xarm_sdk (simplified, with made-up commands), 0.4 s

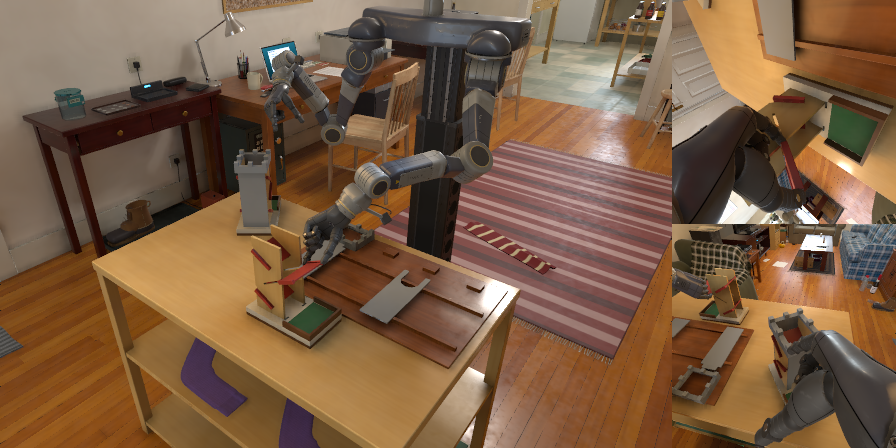R 339 -332 302, 5 57 -82, 100 -9 0, 72, tips 15 -12 123, 16 106 123, 6 44 74, -10 40 66, -22 39 60. L 743 111 163, 85 17 -50, 11 87 48, 42, tips 13 -5 124, 15 -78 125, 6 -45 63, -10 -43 56, -22 -42 51. Base. Camera 1499 760 839, -69 -53 -50, -61 79 0
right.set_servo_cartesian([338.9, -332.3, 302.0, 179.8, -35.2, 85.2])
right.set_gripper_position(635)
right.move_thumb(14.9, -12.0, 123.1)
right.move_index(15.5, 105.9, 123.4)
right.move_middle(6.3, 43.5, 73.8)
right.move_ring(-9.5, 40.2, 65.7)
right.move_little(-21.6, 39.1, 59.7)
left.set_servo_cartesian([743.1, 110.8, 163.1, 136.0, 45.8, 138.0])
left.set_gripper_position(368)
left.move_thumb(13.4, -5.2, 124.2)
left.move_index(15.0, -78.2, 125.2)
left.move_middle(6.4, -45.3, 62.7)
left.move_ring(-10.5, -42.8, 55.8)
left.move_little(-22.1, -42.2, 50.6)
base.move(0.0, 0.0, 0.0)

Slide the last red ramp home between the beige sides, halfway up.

right.set_servo_cartesian([339.2, -332.4, 301.9, 179.8, -35.3, 85.2])
right.set_gripper_position(637)
right.move_thumb(15.0, -12.2, 122.4)
right.move_index(15.6, 106.0, 123.4)
right.move_middle(6.4, 43.5, 73.9)
right.move_little(-21.5, 39.1, 59.7)
left.set_servo_cartesian([739.7, 103.4, 158.2, 133.8, 47.5, 140.2])
left.set_gripper_position(240)
left.move_thumb(15.6, -29.5, 122.2)
left.move_index(17.2, -58.0, 121.4)
left.move_middle(6.3, -44.6, 62.5)
left.move_ring(-10.7, -43.0, 55.5)
left.move_little(-21.7, -42.2, 50.6)
